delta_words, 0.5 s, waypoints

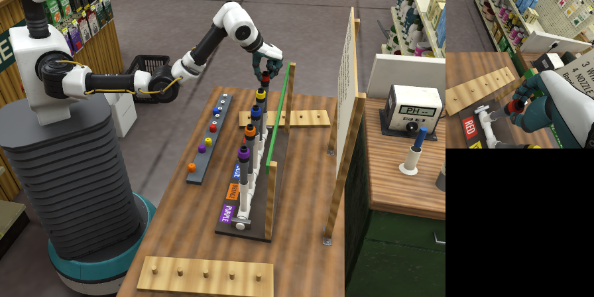R 115 627 1075, -1 100 3, 89 -1 45, 20, tips 14 27 124, 24 62 126, 6 63 125, -10 43 56, -22 41 51. Base. Camera 906, -2 65 76, 100 3 0

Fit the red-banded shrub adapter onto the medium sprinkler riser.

R down 13 away 1 close 14t502517495i498489496m500494498r500499500l500500500 B500500500
